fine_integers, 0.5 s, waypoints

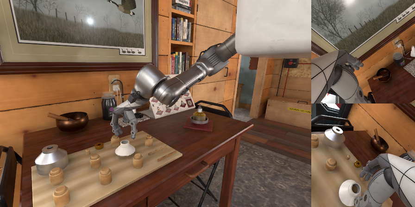R 508 79 98, -1 -1 -100, 94 35 -1, 50, tips 13 18 134, 26 84 136, 7 84 135, -11 43 72. L 647 195 603, 0 0 -100, -100 0 0, 104, tips 9 10 133, 25 -112 135, 7 -113 135, -11 -113 131. Camera 24 315 351, 76 -60 -25, -62 -79 0
50785,7920,9779,17912,25798,-194,5007,1314,1756,13418,2568,8373,13558,706,8392,13516,-1075,4347,7194,64664,19450,60261,22204,-22198,-22,10370,877,990,13309,2492,-11246,13485,652,-11256,13531,-1135,-11315,13132

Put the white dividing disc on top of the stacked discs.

50768,8187,8810,17881,25884,-85,4978,1293,1724,13414,2565,8381,13557,660,8396,13516,-1074,4348,7221,64656,19324,60290,22211,-22219,-17,10370,877,990,13309,2492,-11246,13485,652,-11256,13531,-1135,-11315,13132
